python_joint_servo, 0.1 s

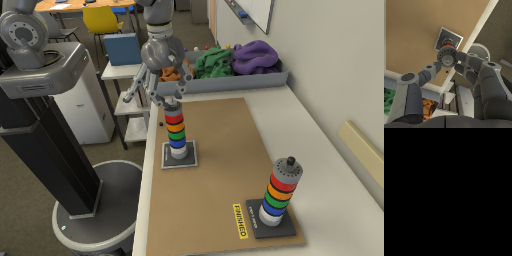R joints -23 30 -59 114 16 62 91, 489 -206 268, 0 -1 -100, -94 -33 0, 31, tips 0 -28 176, 30 26 178, 0 26 178, -30 120 161. Torso joints 844. Base. Camera 520 -766 626, 4 75 -67, 99 -10 -5
arm.servo_j([-0.394, 0.531, -1.024, 1.998, 0.276, 1.082, 1.589])
arm.gripper.move(0.031)
arm.move_thumb(0.000, -0.028, 0.176)
arm.move_index(0.030, 0.026, 0.178)
arm.move_middle(0.000, 0.026, 0.178)
arm.move_ring(-0.030, 0.120, 0.161)
torso.move(0.844)
base.move(0.000, 0.000, 0.000)

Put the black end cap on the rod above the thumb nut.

arm.servo_j([-0.403, 0.521, -1.033, 1.994, 0.260, 1.095, 1.594])
arm.move_ring(-0.030, 0.125, 0.156)
